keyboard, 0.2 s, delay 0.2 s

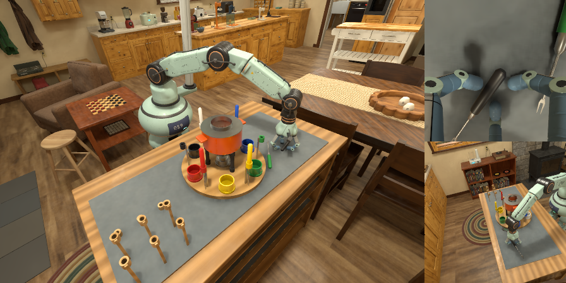R 305 628 747, 0 100 1, -78 0 62, 38, tips 0 -27 133, 23 13 133, -23 14 132. Base. Camera 639, -4 61 79, 100 6 0

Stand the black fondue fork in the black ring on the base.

> x15 thumb 0 2 0 index -4 -1 0 middle 3 -2 0
